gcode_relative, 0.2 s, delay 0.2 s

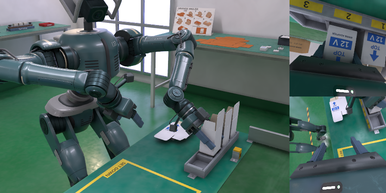R 456 -160 159, -10 63 -77, 99 14 -1, 80. L 656 53 75, 80 14 -58, -17 99 0, 63. Base. Camera 1119 -759 589, -65 66 -36, 71 70 1

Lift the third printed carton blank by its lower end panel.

T2 G91 G1 X-0.1 Y0.1 Z-9.1 A0.0 B0.0 C0.0 S59.8
